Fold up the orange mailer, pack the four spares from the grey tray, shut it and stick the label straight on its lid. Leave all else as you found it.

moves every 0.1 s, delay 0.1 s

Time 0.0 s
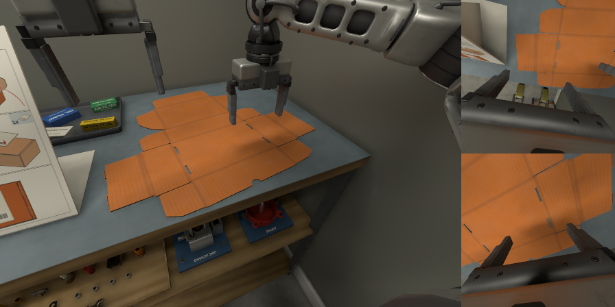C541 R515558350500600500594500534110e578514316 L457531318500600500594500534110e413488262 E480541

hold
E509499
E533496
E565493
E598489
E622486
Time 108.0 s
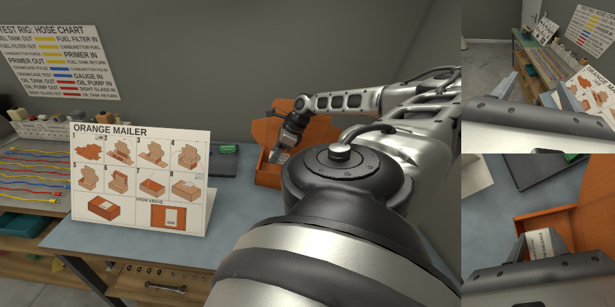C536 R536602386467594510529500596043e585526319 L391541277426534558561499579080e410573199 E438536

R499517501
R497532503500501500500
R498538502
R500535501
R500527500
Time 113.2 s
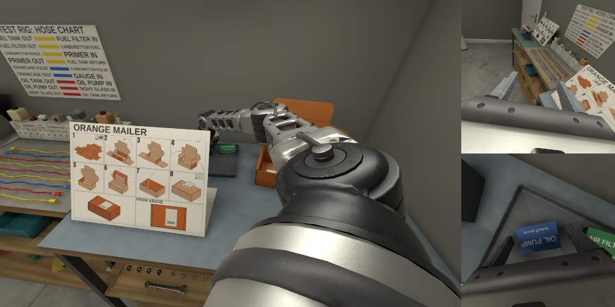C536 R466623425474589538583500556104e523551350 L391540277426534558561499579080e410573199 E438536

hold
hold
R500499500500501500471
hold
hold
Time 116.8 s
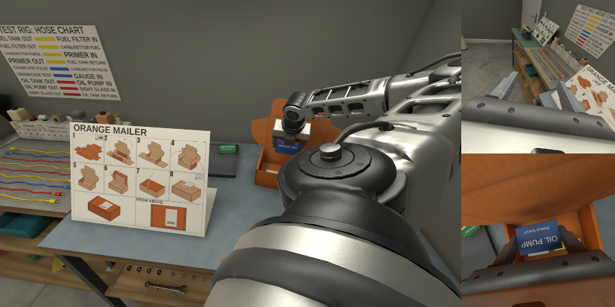C536 R554597394513589544595501470078e585521317 L391541277426534558561499579080e410573199 E438536

R542516501
R525511501
R508503500500500499500
hold
R499500500
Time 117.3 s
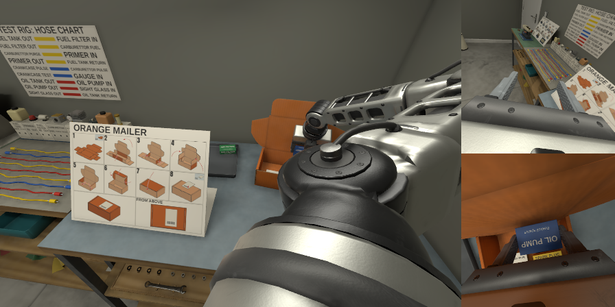C536 R568602394514589544595500470078e588520312 L391541277426534558561499579080e410573199 E438536

hold
R499502496
R497506493
R497518495e500508503
R498531499500500501500
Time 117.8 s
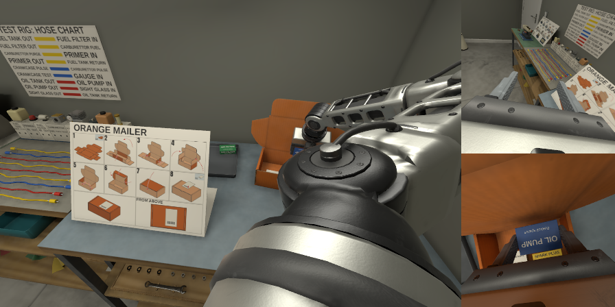C536 R568605392514589543595500470078e588520312 L391541277426534558561499579080e410573199 E438536

R500536500
R500534500
R500527500
R500519500
R500512499
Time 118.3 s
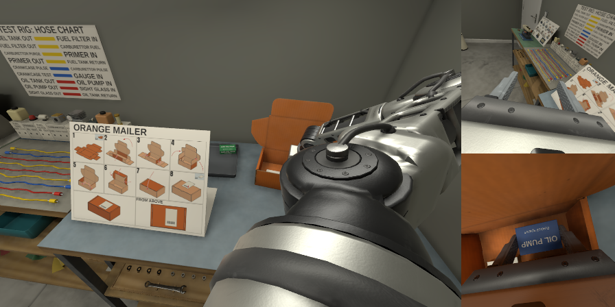C536 R568622392513589544595500470078e585526318 L391540277426534558561499579080e410573199 E438536

R500506499500500500510
R500503500500500500508
hold
R500500500
hold
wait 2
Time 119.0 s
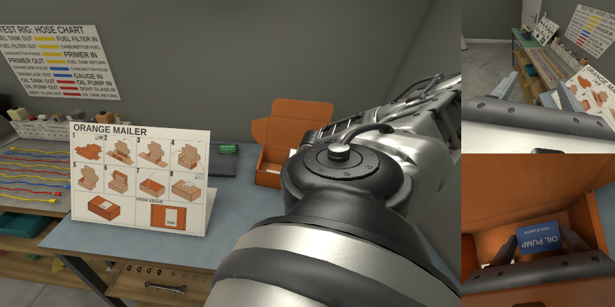C536 R568624392513589544595500470086e584528320 L391540277426534558561499579080e410573199 E438536

hold
R499477500
R497454500e510484481
R494446500e509484481
R490448501e505486486
R484450502
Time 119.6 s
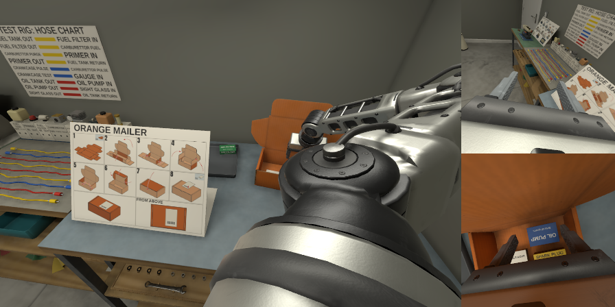C536 R566606392513589544595500470086e587522314 L391541277426534558561499579080e410573199 E438536

R478453503499498500500
R469458504499496500500
R462466505500496500500
R454476505500495500500
R449484506499495500500
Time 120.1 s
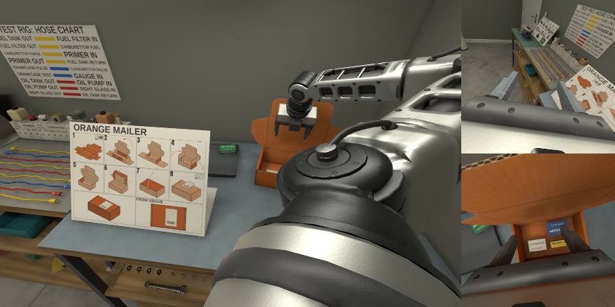C536 R549583394511589544597500475086e586516313 L391540277426534558561499579080e410573199 E438536

R447489507499495500500e483510529
R447491507500495500500e480513530
R448490508500495500500e477514530
R448490508500494500500
R448489509500494500500
